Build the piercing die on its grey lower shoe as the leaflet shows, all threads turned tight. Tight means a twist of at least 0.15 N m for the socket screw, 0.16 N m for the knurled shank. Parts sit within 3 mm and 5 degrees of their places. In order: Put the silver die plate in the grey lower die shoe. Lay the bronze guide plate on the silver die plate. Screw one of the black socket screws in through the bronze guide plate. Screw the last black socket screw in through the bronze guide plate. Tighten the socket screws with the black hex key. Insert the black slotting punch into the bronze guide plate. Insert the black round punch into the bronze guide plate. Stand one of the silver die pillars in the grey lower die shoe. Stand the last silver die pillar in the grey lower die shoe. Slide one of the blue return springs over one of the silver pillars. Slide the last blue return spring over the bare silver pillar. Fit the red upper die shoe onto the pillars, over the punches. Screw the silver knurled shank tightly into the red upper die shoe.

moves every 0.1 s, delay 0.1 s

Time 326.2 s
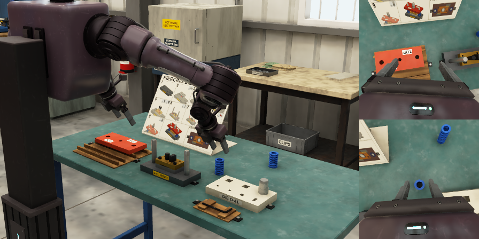C518 R540657642536585538573499431050e528570543 L447641682541586530558500419110e342593675

hold
hold
R498508500
R498516500
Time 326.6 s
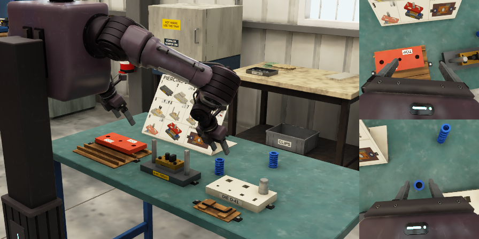C518 R540658642536585538573499431050e528570543 L447641682541586530558500419110e342593675

R498519500501500501500
R499519500
R499518499500500500500
R499515499
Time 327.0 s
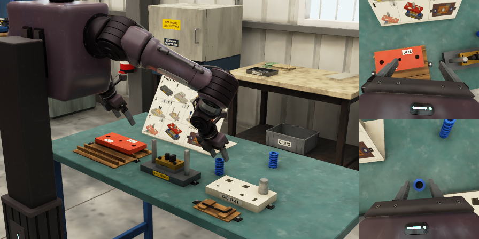C518 R540666642536585538573500431050e526573545 L447641682541586530558500419110e342593675

R499508500
hold
hold
hold
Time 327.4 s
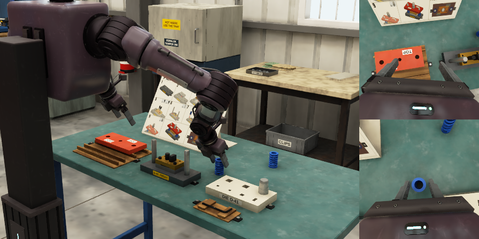C518 R540670642536585538573500431050e526575546 L447641682541586530558500419110e342593675

R499499499500500500460
R499499499500500500460
R499499500500500500460
R499499500500500500460
R500499499500500500466
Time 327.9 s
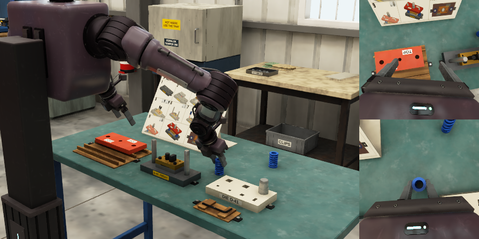C518 R540670642536585538573500431034e526575546 L447641682541586530558500419110e342593674

hold
R498492500500499500500
R496478501500497500500
R489463502500492499500
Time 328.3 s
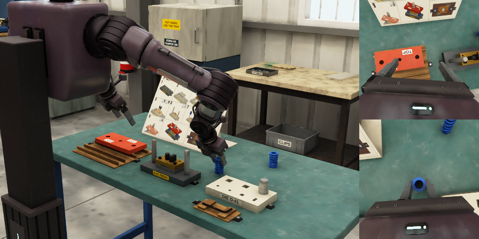C518 R539668642535586538574500432033e526575546 L447641682541586530558500419110e342593674

R477453504500486499500
R463452507500481500500
R453457509500478500500
R446465511500476500500
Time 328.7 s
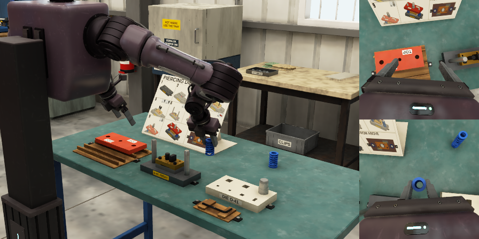C518 R527649645526585545587500451033e528568541 L447640682541586530558500419110e342593675

R441472512500475500500
R438477512500475501500
R437481511500476501500e503502522
R437485511500478500500
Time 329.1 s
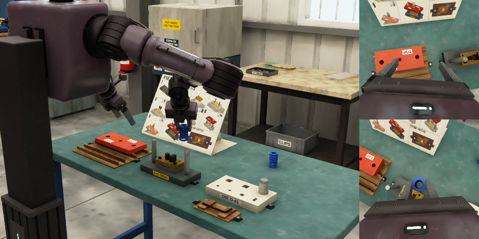C518 R502637650507585552599500486033e529566544 L447641682541586530558500419110e342593674

R438491511500480500500
R449501508500485500500
R469512504501491500500
R486514501500496501500
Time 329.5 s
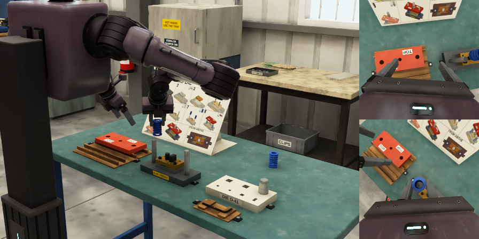C518 R478636654494585552599499513033e529570557 L447641682541586529558500419110e342592674

R496507499
hold
R500500498501500499500
hold
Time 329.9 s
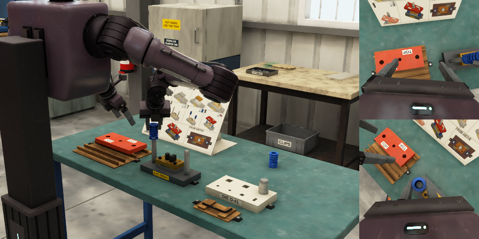C518 R476639654492585552599500515033e528573558 L447641682541586529558500419110e342592675

R499499499500500500500
R500501500
R501505500
R500510499
